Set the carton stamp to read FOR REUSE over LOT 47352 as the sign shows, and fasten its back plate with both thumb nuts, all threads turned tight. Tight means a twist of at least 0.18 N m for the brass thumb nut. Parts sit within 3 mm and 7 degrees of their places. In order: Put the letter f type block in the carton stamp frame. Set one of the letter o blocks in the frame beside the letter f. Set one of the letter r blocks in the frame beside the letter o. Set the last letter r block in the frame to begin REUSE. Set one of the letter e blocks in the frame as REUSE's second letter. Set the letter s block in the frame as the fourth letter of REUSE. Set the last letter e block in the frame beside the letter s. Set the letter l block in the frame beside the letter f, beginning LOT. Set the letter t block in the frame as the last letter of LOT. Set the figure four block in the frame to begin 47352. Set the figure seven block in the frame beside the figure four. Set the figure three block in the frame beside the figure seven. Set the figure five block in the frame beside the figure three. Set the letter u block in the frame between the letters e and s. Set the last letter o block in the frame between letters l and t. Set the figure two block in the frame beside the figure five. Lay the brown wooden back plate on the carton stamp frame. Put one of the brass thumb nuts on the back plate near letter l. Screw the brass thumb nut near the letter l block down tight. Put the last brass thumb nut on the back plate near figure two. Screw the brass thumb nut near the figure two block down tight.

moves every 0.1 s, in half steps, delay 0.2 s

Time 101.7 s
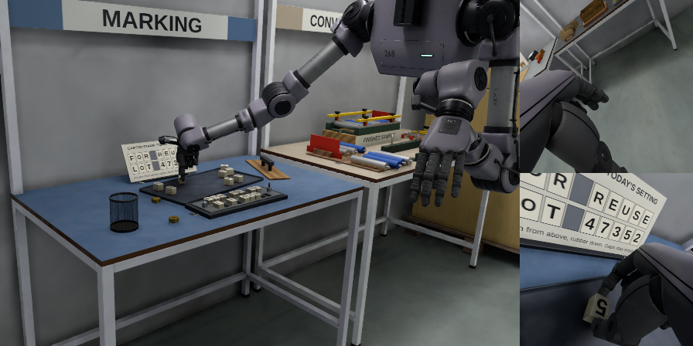C515 R439617666500600500489500599013t513526624i522565625m505543569r489540561l473537556e520543636 L582562463500600499553501585096t515512623i526395624m505394625r484394622l460398603e643566522

R542470475500448500500m500500497r500501498l500501498
R549478465500432500500
R557486455500414500500
R563498450499404499500t504513497m500501498r500501499l500501498
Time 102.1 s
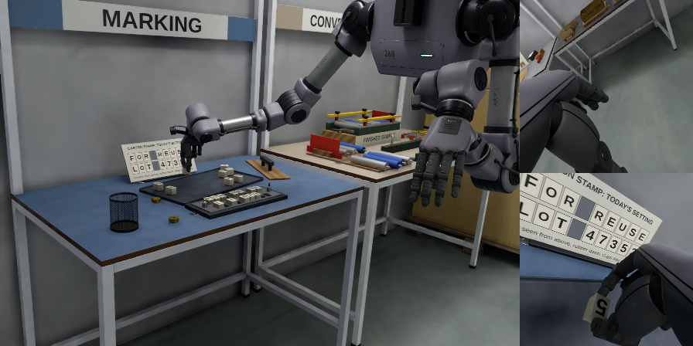C515 R444608663499600500465500593013t514526624i522565625m505543566r488541558l473538554e535550651 L582562463500600500553501585096t515512623i526395624m505394625r484394622l460398603e643566522

R561502451499398499500
R554500455499398499500
R552500457499398499500
R552500462499398499500
